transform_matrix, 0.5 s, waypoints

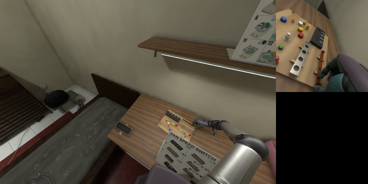R 673 -57 32, 4 11 -99, 31 94 12, 8, tips 15 30 124, 15 63 126, 6 44 75, -10 40 66, -22 39 60. Base. Camera 14 197 895, 62 38 -69, 52 -85 0
matrix: -0.952 0.306 0.036 0.673 0.308 0.945 0.113 -0.057 0.000 0.119 -0.993 0.032; gripper: 0.008; thumb: 0.015 0.030 0.124; index: 0.015 0.063 0.126; middle: 0.006 0.044 0.075; ring: -0.010 0.040 0.066; little: -0.022 0.039 0.060
base: 0.000 0.000 0.000

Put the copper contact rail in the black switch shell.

matrix: -0.951 0.288 0.108 0.672 0.308 0.894 0.326 -0.062 -0.002 0.343 -0.939 0.030; gripper: 0.000; thumb: 0.015 0.037 0.124; index: 0.017 0.052 0.126; ring: -0.010 0.040 0.067; little: -0.021 0.039 0.060
